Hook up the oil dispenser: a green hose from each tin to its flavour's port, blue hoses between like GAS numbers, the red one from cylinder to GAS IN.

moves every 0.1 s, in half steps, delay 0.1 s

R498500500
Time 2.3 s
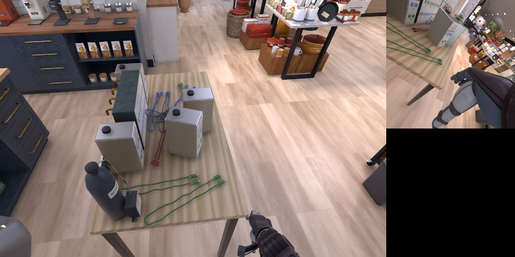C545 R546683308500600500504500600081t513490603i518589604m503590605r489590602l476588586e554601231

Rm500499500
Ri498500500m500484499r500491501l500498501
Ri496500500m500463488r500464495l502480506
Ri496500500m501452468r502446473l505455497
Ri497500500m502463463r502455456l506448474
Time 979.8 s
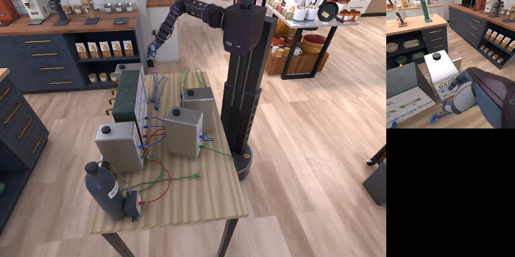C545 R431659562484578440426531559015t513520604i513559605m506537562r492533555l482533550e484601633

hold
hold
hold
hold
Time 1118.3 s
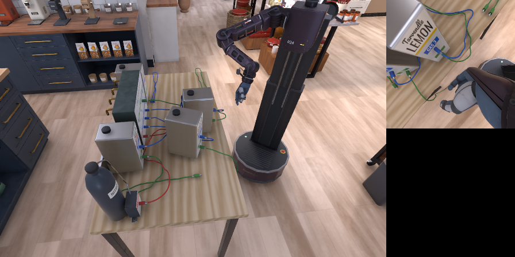C545 R565686482487549414472582550015t513520605i513559605m506537562r492534556l482533550e546628561

B526534493
R501500494 B531540491
B536545489
B538549489
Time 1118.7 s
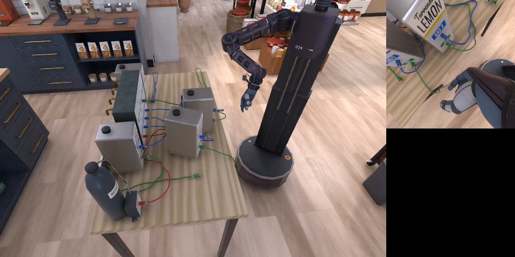C545 R570686466485549414473581551015t513520605i513559605m506537562r492534556l482533550e552628547

B541552488
B543554487
B543555487
B542554488
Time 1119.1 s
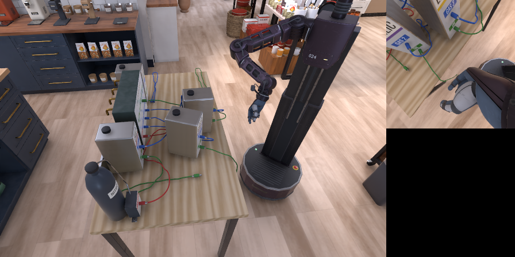C545 R576686442482549415475581552015t513520605i513559605m506537562r492534556l482533550e561628524

B541553488
B539549488
B536545489
B532541491
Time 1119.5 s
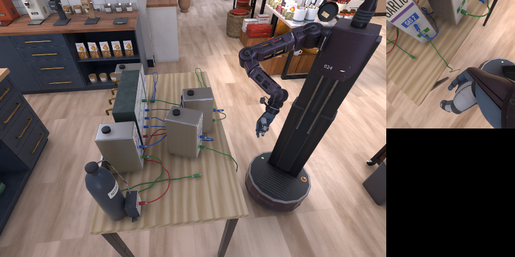C545 R581686418479549416477581553015t513520605i513559605m506537562r492534556l482533550e569628502

B527535492
B522529493
B516521495
B510513497
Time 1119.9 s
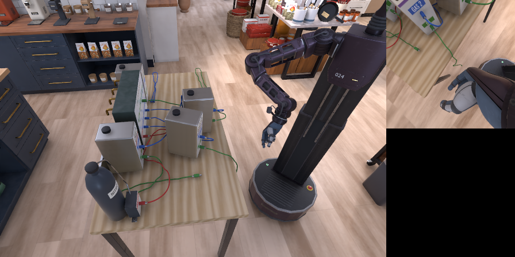C545 R583686403477549416478581554015t513520605i513559605m506537562r492534556l482533550e574628486

hold
hold
hold
hold
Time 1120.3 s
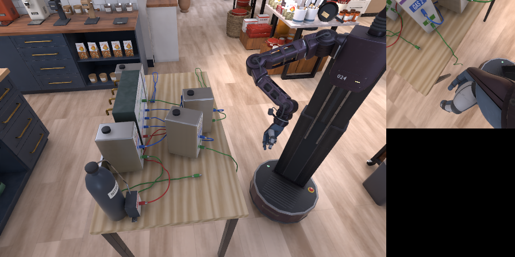C545 R584686402477549416478581554015t513520605i513559605m506537562r492534556l482533550e575628482

hold
hold
hold
hold
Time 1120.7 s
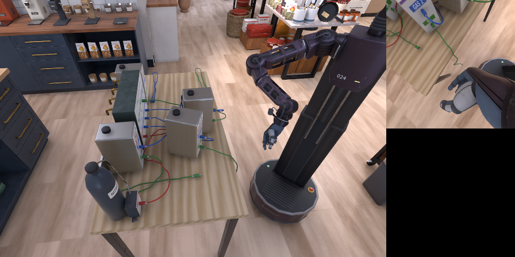C545 R584686401477549416478581554015t513520605i513559605m506537562r492534556l482533550e575628482

hold
R504502501500500498500
R511510502498502492500
R520528508496508480500
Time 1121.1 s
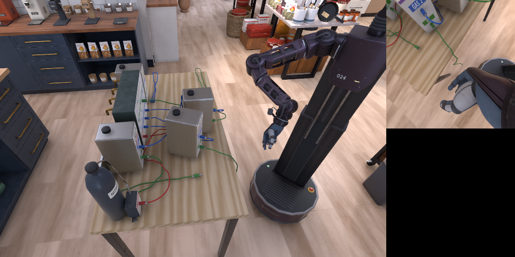C545 R584686402477549416479582554015t513520605i513559605m506537562r492534556l482533550e575628482

R532548518494514467500
R542564529491520451500
R552572537488528439500
R559576544484538428500
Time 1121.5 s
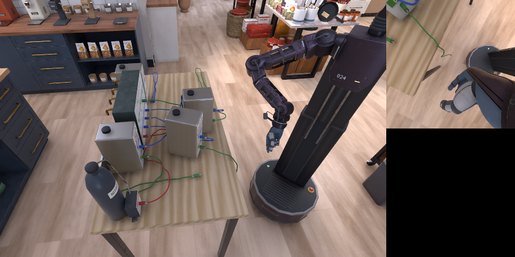C545 R591697406481551416508586550015t513520605i513559605m506537562r492534556l482533550e577632486

R560574550483550422500
R556568557482560418500
R544558561482568416500
R529548564483574420500
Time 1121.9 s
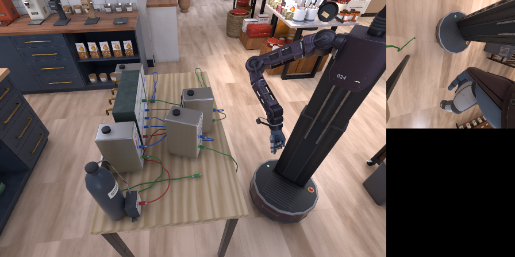C545 R602711416478552417567570526015t513520605i513559605m506537562r492534556l482533550e581638498

R508538566484578428500
R491530569483580434500
R477524570483578444500
R467518572485574454500
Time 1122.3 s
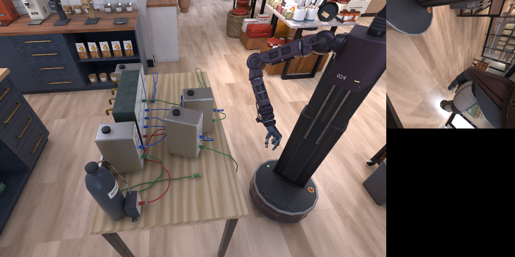C545 R601719430462558428592528473015t513520605i513559605m506537562r492534556l482533550e585640511

R464512566487564466500
R464508558489552476500
R468506547491540485500
R478502533492526491500
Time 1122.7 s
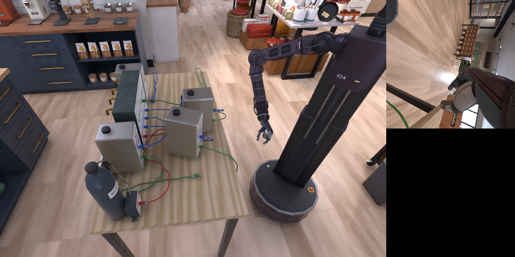C545 R593722444448563442576504435015t513520605i513559605m506537562r492534556l482533550e589639521

R491502516497512496500
R499500504500504498500
hold
hold
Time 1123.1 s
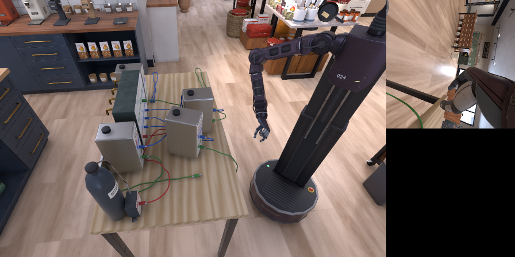C545 R591722447445563446570500429015t513520605i513559605m506537562r492534556l482533550e590638523

R502500498
hold
R502504498
R502510498e498510498
R502518498e498518498
R502526500e498526500
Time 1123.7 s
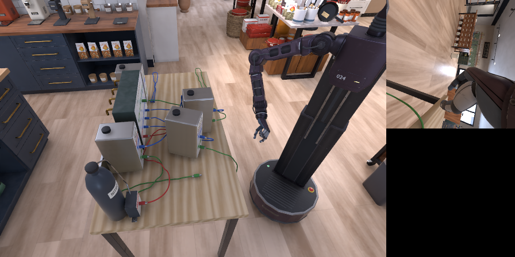C545 R591724447445563446570500429015t513520605i513559605m506537562r492534556l482533550e590639523

R502534500e500534500
R502542500e500542500
R502548498e500546498
R502554498e501552496
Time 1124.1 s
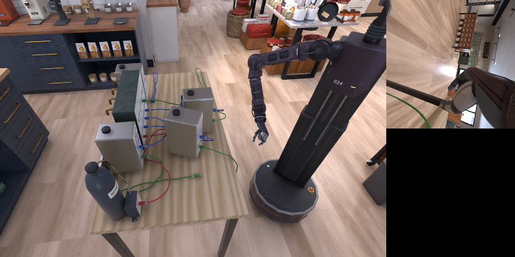C545 R591731447445563446570500429015t513520605i513559605m506537562r492534556l482533550e590646523

R502552498e502550498
R502546500e500546500
R502546500e500546500
R502544498e500544500
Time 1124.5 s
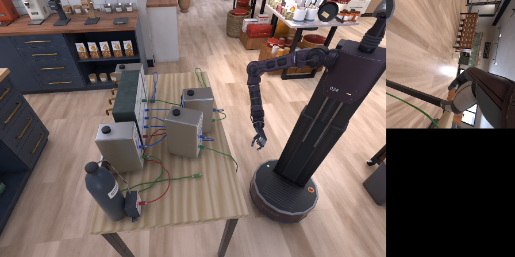C545 R591742447445563445570500429015t513520605i513559605m506537562r492534556l482533550e590656522

R502546498e500546500
R502546498e500546500
R502542500e500542500
R502540500e500540500
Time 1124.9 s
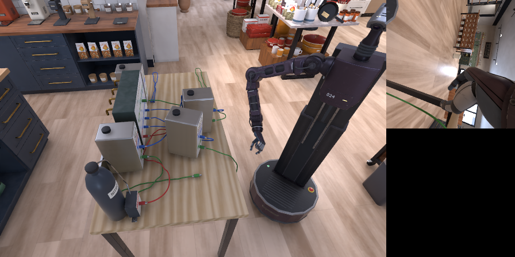C545 R591751447445563446570500429015t513520605i513559605m506537562r492534556l482533550e590665522

R502540500e500540500
R502540498e500540500
R502540498e500540500
R502538498e498538500
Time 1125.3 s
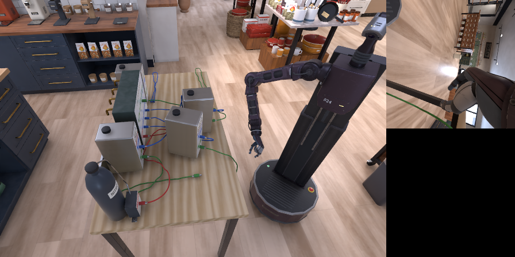C545 R591760447445563446570500429015t513520605i513559605m506537562r492534556l482533550e590673522

R502540500e498540500
R502542500e498542500
R502546500e500546500
R500542498e500544500
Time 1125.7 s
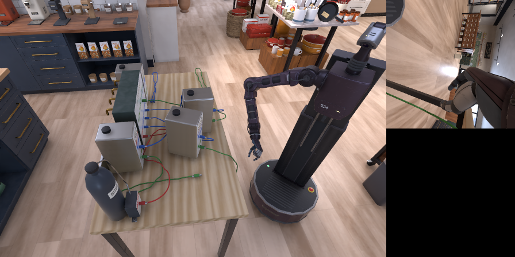C545 R591768447445563446570500429015t513520605i513559605m506537562r492534556l482533550e590682522

R500542498e500542500
R502540498e500540500
R502538500e500540500
R502540500e500542500
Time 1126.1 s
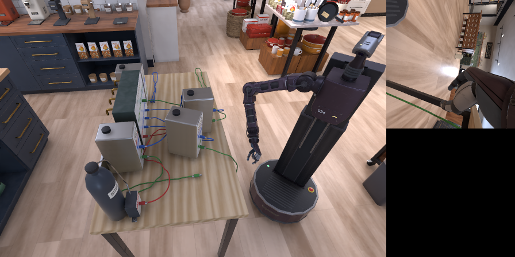C545 R591777447445563446570500429015t513520605i513559605m506537562r492534556l482533550e590691522

R502544500e500544500
R502544498e500544500
R502542498e500544500
R502542500e500542500
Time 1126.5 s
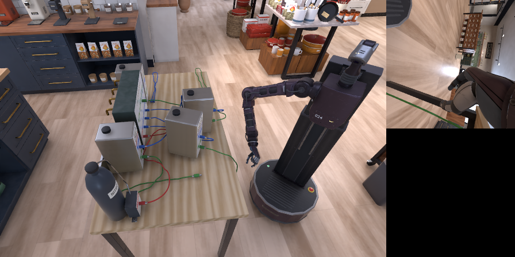C545 R591786447445563445570500429015t513520605i513559605m506537562r492534556l482533550e590700522

R500542500e500542500
R500540498e498540500
R502542498e498544500
R502544500e500546500
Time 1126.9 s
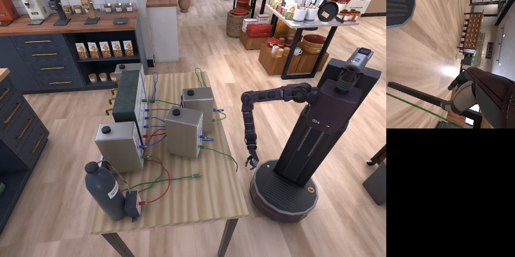C545 R591794447445563446570500429015t513520605i513559605m506537562r492534556l482533550e590708522

R502542500e500544500
R502538500e498540502
R502530498e496534503
R500520498e498524502
